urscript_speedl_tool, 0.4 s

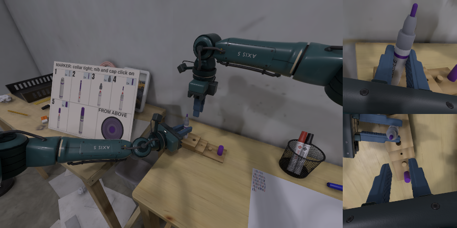R 95 273 432, -2 100 2, 50 -1 86, 26. L 61 366 451, 77 10 63, 63 0 -78, 18. Base. Camera 440, 0 55 83, 100 0 0

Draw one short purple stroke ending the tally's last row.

speedl(in_tool([-0.196, -0.006, 0.039, 0.00, -0.02, 0.00]), a=5) # right
rq_move(181) # right
speedl(in_tool([0.000, 0.000, 0.000, 0.00, 0.00, 0.00]), a=5) # left
rq_move(255) # left
set_base([0.000, 0.000, 0.000])
